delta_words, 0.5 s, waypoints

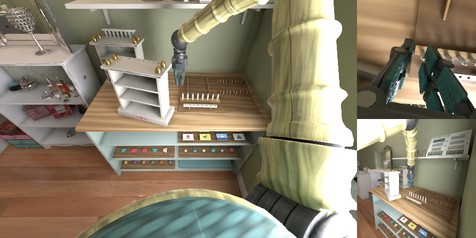R 8 478 771, 1 100 -2, 98 -1 -18, 20. Base. Camera 615, 0 73 69, 100 0 0

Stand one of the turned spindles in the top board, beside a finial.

R right 19 down 38 near 12 tipaway 1 ccw 9 tipleft 1 B500500500
